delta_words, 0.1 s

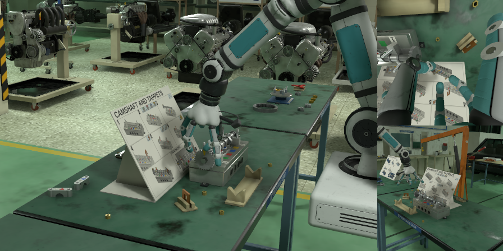R 39 510 1498, -19 97 17, -96 -16 -22, 40, tips 0 -28 146, 112 -37 129, 16 23 146, -17 23 147, -113 -37 129. Base. Camera 674, 1 29 96, 100 -3 0

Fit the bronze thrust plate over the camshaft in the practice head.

R left 20 down 21 near 54 tipnear 4 ccw 10 tipright 7 open 1t500500500i500500500m500500500r501500499l501500500 B500500500
